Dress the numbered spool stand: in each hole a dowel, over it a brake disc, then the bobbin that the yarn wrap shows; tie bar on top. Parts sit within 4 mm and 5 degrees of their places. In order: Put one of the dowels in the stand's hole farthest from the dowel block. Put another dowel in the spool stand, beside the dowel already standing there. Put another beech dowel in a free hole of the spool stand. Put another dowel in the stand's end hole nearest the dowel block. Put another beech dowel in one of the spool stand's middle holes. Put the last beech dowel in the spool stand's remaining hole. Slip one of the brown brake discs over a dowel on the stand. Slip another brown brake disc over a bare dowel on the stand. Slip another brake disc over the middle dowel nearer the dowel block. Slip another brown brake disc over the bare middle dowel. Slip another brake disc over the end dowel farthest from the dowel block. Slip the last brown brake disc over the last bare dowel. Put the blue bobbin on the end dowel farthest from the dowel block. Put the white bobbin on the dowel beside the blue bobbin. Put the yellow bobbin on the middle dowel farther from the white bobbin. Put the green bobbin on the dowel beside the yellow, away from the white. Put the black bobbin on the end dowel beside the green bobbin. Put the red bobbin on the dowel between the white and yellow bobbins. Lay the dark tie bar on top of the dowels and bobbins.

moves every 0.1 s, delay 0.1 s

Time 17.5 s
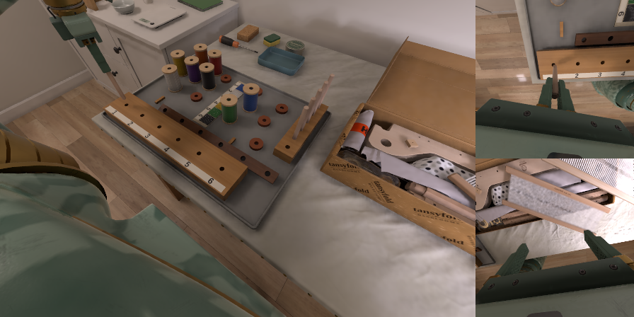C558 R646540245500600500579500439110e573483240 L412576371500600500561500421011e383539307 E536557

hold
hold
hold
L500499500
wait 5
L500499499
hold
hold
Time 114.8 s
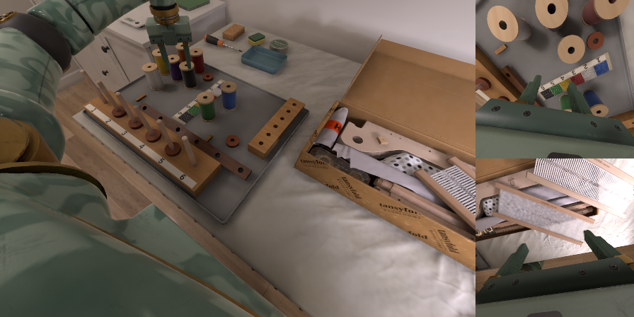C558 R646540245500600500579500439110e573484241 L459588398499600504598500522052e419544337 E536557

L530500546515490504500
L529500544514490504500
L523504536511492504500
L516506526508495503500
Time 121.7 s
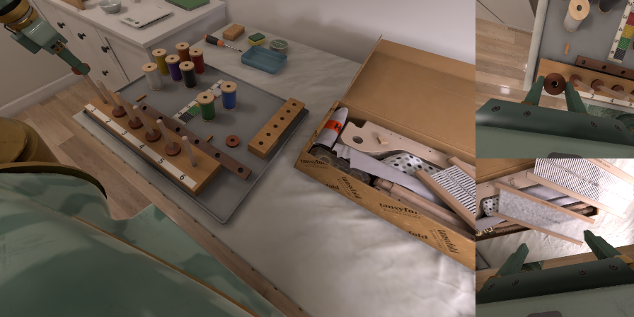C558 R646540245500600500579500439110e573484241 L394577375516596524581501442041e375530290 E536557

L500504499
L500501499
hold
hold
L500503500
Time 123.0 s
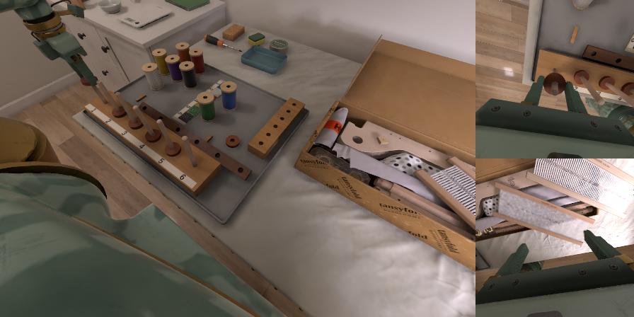C557 R646541245500600500579500439110e573484241 L394587374499600499581500442041e382531305 E536557

L499512500486500511500
L499511500486500510500
L499511500486500510500
L500514500488500509500
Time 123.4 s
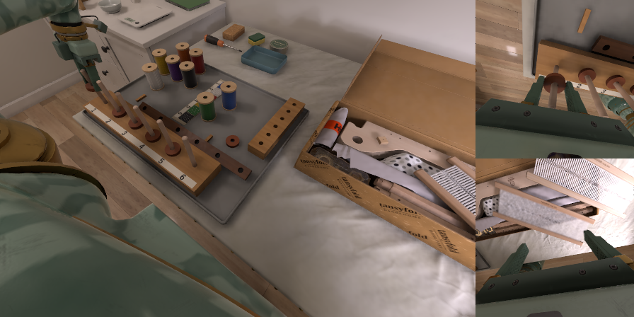C558 R646541245500600500579500439110e573484241 L393593374484596477581500442041e390537317 E536557

L500518499492501507500
L499521499496501503500
L499521499499500501500
L500515499
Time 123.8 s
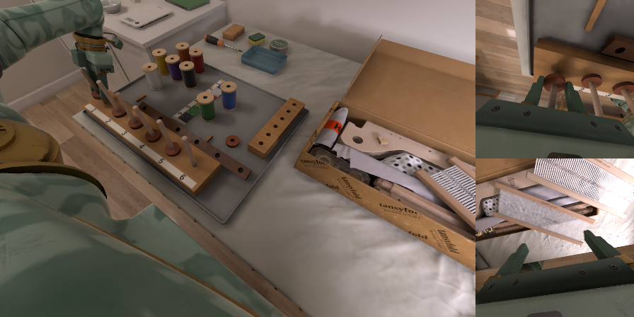C558 R646541245500600500579500439110e573484241 L393602374476591467581500442041e395542322 E536557

L500508500500500500511
L500503500
hold
hold
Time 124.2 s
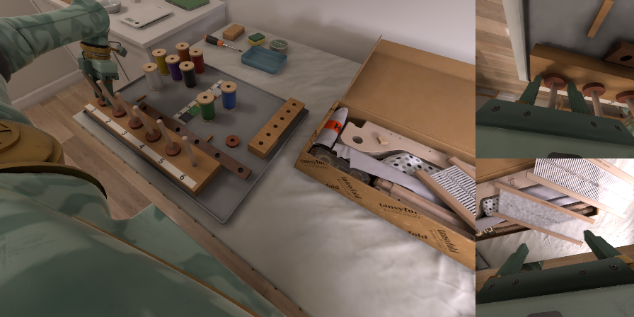C558 R646541245500600500579500439110e573484241 L393605374476591467581500442052e395542322 E536557

hold
L500493500
L500486500501500500500
L500475499502500499500
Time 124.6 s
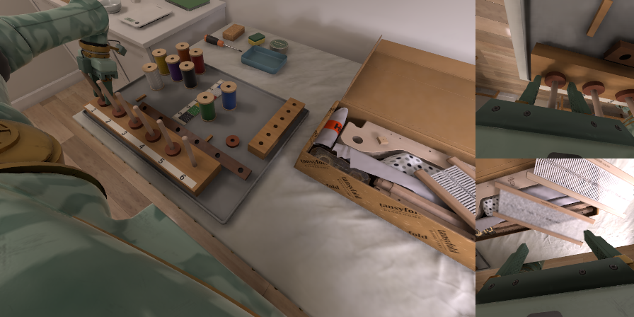C558 R646541245500600500579500439110e573484241 L393602374476591467581501442052e395542321 E536557

L500466499504500497500
L499464499508500494500
L499466499513500491500
L500467498515500489500
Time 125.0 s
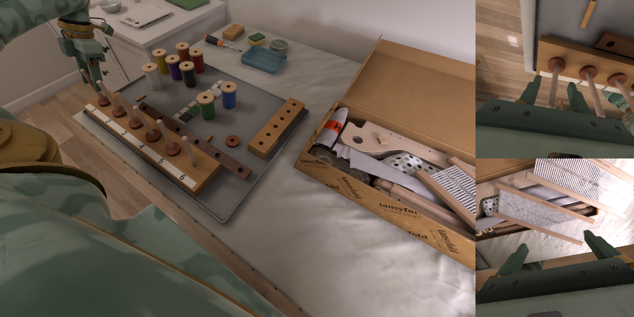C558 R646541245500600500579500439110e573484241 L393587374484596479581501442052e388535314 E536557

L502467498515500489500e481488474
L509472497513500490500
L519479495510500492500
L533488492505500496500
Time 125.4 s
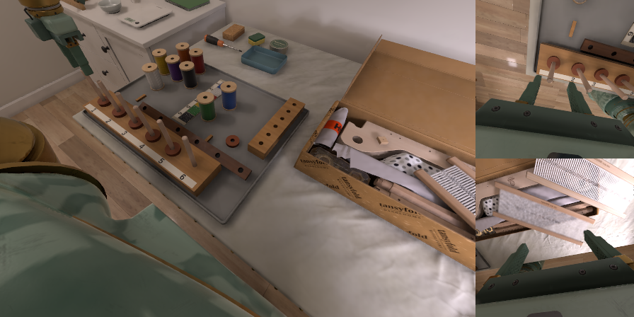C558 R646540245500600500579500439110e573484241 L397575373498600499581501441052e381531304 E536557

L544496490502501498500
L551500488
L553501487500501499500
L554502487
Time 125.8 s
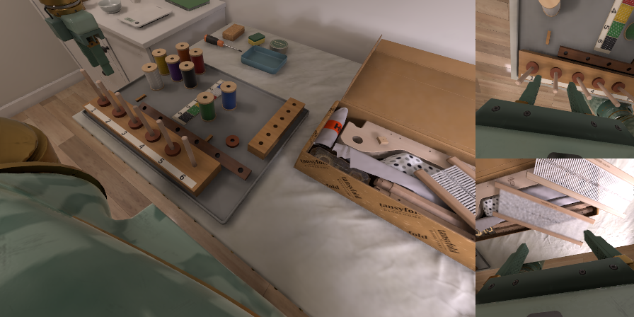C558 R646540245500600500579500439110e573484241 L418574368499600501580501440052e382530306 E536557

L554502488500501500500
L554502488
L555502488500502499500
L554502488
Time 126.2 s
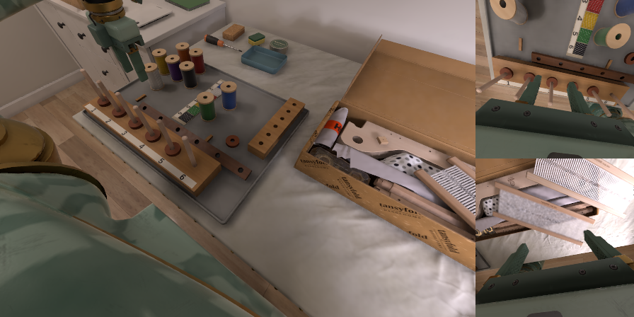C558 R646540245500600500579500439110e573484241 L442575362499600501579501439052e389534315 E536557

L554501487500501499500
L554501486500501500500e530513529
L553501485
L552501484500501499500
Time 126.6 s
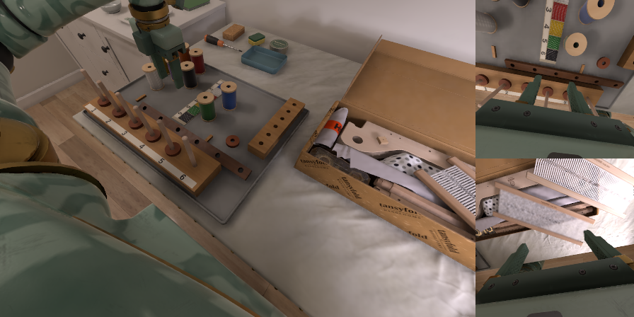C558 R646541245500600500579500439110e573484241 L465576356499600500578501438052e402540327 E536557

L551502482500502499500
L551501479
L549501477
L548501476501501499500
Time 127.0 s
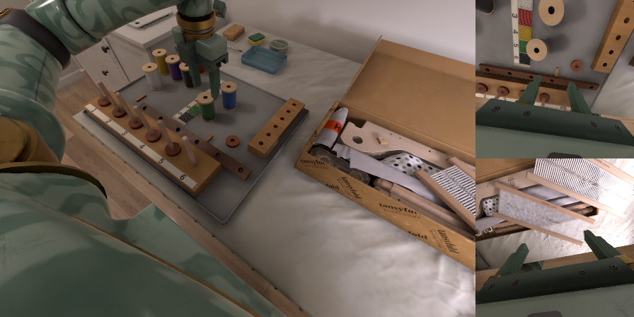C558 R646541245500600500579500439110e573484241 L487577347499600500577500437052e419543337 E536557

L548501474
L547501474500501499500
L548501473500502499500e549502510
L548501473e551503506
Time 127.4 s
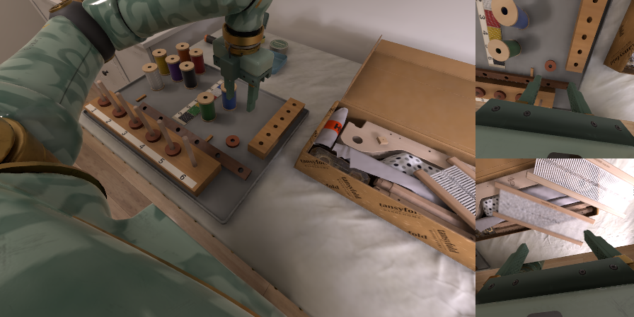C557 R646541245500600500579500439110e573484241 L508578335500600501576501435052e439542342 E536557

L549501473e553501502
L548501474500501499500e551499499
L547502474500502499500e550500495
L546502475e548501492
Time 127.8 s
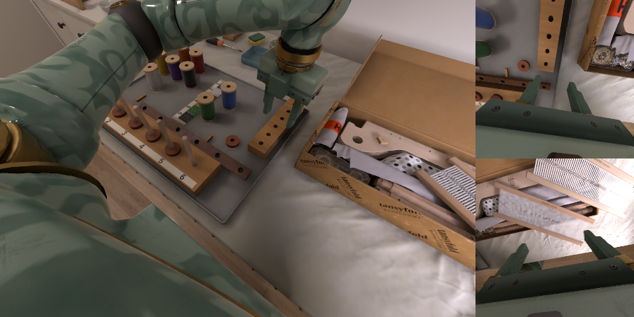C558 R646541245500600500579500439110e573484241 L529579323499600500575501434052e462542341 E536557

L544502476500501499500e546502489
L536506480500501499500e536506489
L527508485
L515508492
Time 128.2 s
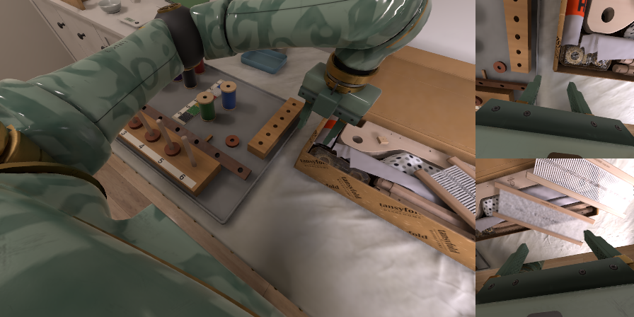C558 R646540245500600500579500439110e573484241 L545581314499600500574501433052e479543336 E536557

L506506497
L501504499
hold
hold
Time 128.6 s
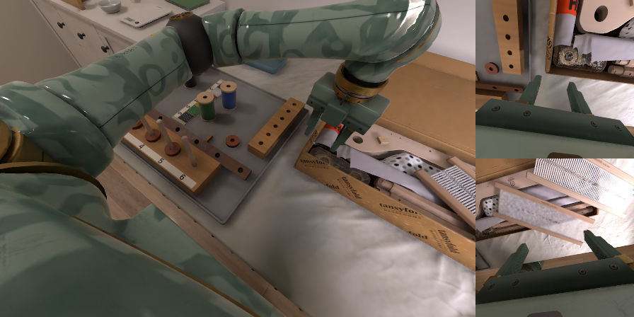C558 R646540245500600500579500439110e573484241 L547583313500600500574500433052e480545336 E536557

hold
B499503500
B498511500
B496522500
B494533500
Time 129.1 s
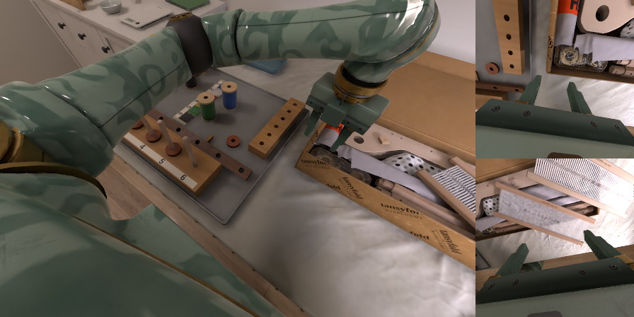C557 R646541245499600500579501439110e571484242 L546583313500600500574500433052e478545337 E536557

B492542500
B491549500
B490554500
B490555500
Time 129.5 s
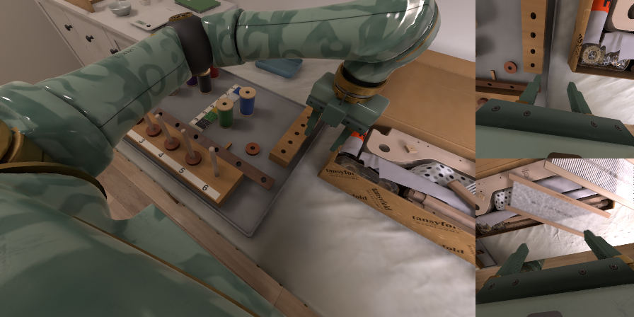C557 R646540245500600500579500439110e570484242 L547583313500600500574500433052e477545337 E536557

B490555500
B490551500
B491545500
B493536500
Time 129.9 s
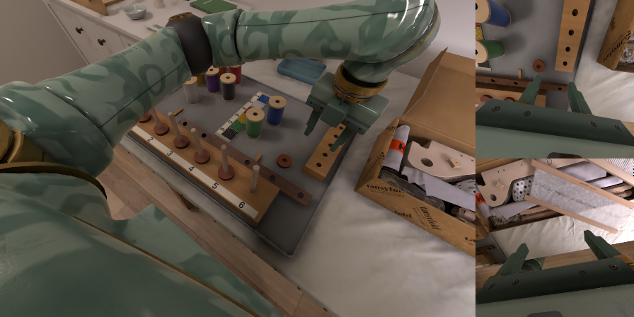C558 R646540245500600500579500439110e571484241 L547583313500600500574500433052e478545336 E536557

B496526500
B498515500
hold
L501499499
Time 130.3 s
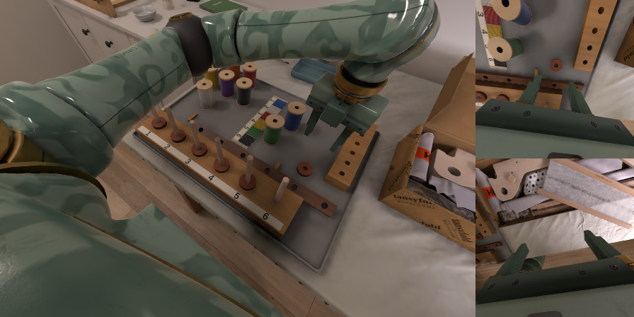C558 R646540245500600500579500439110e573484240 L547583313500600500574500433052e480545335 E536557

hold
hold
hold
hold
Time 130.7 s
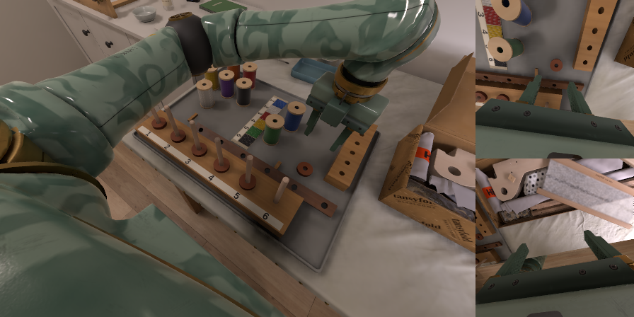C558 R646540245500600500579500439110e573484241 L547583313500600500574500433052e480544336 E536557

hold
Le499495501
Le497484502
L499500500e496476503
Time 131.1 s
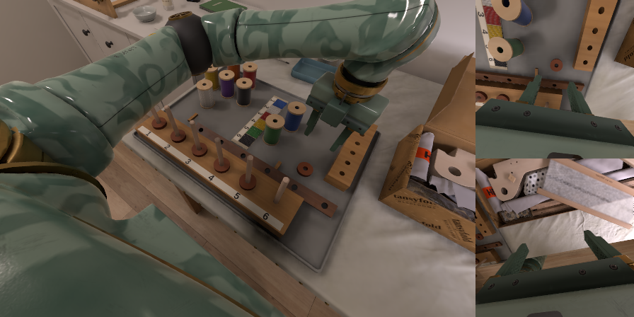C558 R646540245500600500579500439110e573483241 L547583313500600500574500433052e480541336 E536557

Le496472502
L498500500e497472501
Le497477500
hold
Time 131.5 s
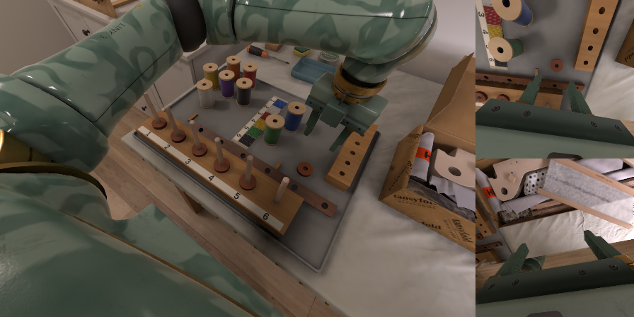C558 R646540245500600500579500439110e573484241 L546583313500600501574500433052e478530337 E536557

hold
hold
L500504499
L501510499
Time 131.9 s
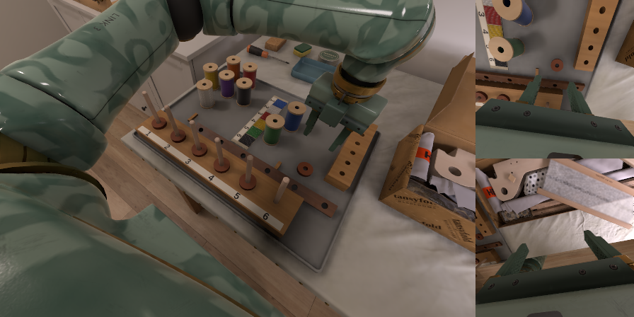C558 R646540245500600500579500439110e573483241 L546583313501600500574500433052e478530337 E536557

L502519499
L502525499
L501530498
L501531499
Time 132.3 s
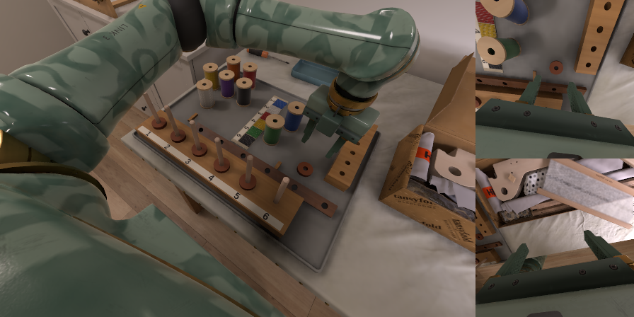C558 R646540245500600500579500439110e573484241 L547592313500600500574500433052e479537336 E536557

L500533499
L500533499500501500500
L500532499
L499528499
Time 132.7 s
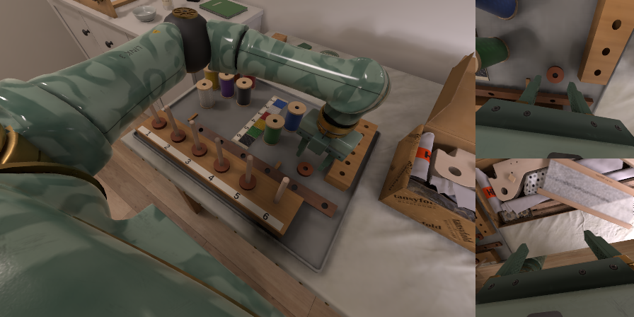C558 R646540245500600500579500439110e573484241 L548607313500600500573500432052e480547335 E536557

L499521499
L500512499
L500505500
L500501500
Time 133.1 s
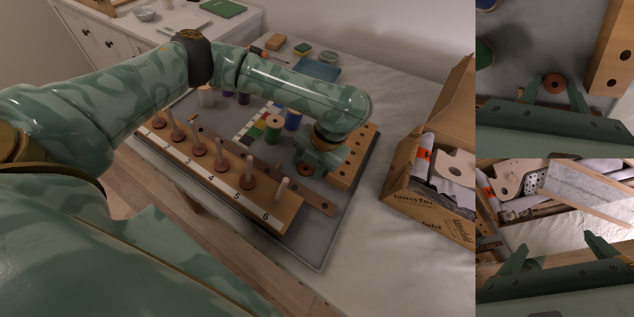C558 R646540245500600500579500439110e573484241 L548615313500600500573500432051e480551335 E536557

hold
hold
L499501500500500500483
hold
hold
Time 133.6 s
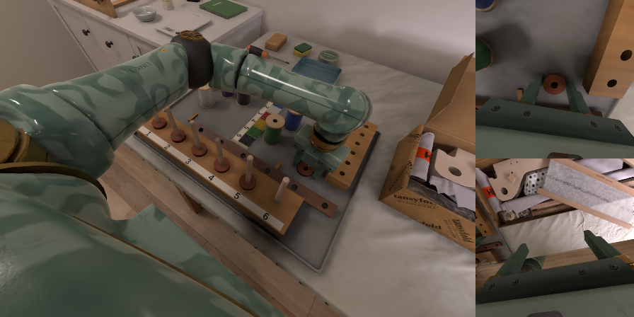C557 R646540245500600500579500439110e573484241 L548615313501600500573499432041e479551335 E536557

hold
L499498500
L499492500500499501490
L498482499
L496471496e497484503
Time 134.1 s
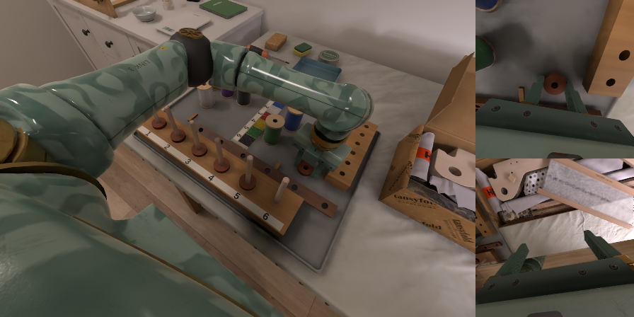C558 R646540245500600500579500439110e573483241 L547611312500600500574500433041e479548335 E536557

L491463491500499500500
L485461486500498500500
L481461481500497500500
L477461477500496500500
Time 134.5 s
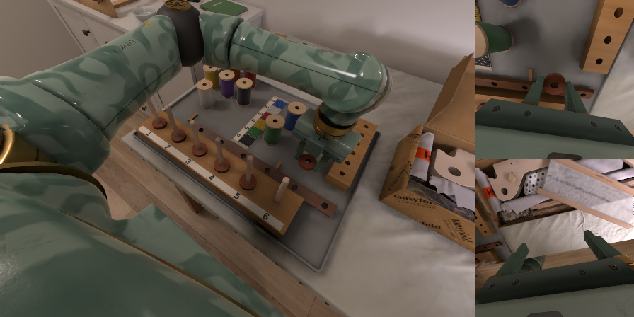C558 R646541245500600500579500439110e573484241 L542595307501600500576500435041e476537338 E536557

L475460475500496501500
L474460475500497501500
L475462475500497501500e491467498
L476463475499496501500e490469497
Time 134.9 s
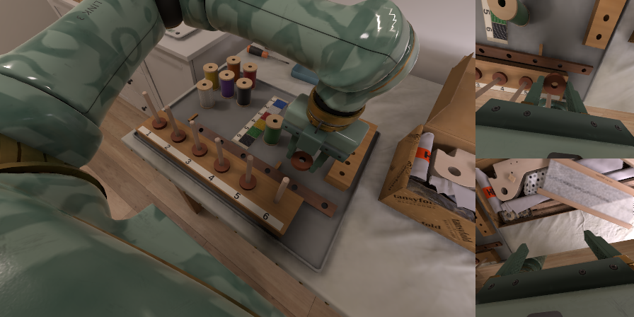C557 R646540245500600500579500439110e573484241 L531578296501600501579500438041e472522338 E536557

L479470479499496501500
L483479483
L488492487500499500500
L493504493500499500500
